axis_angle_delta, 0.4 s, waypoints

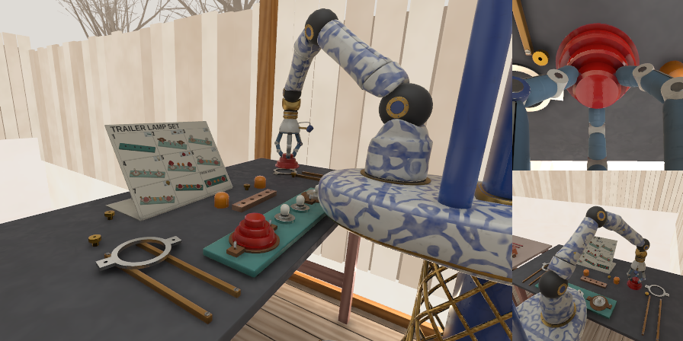R 496 -275 121, 0 0 -100, 50 86 0, 40, tips 0 -29 146, 24 14 146, -25 13 146. Base. Camera -13 750 319, 53 -82 -23, -83 -55 3

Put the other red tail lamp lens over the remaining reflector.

position: 0.0 0.0 0.0; gripper: 2.6; thumb: 0.0 0.9 -0.3; index: -1.0 -0.7 -0.4; middle: 1.2 -0.7 -0.4
base: -5.9 5.0 0.0
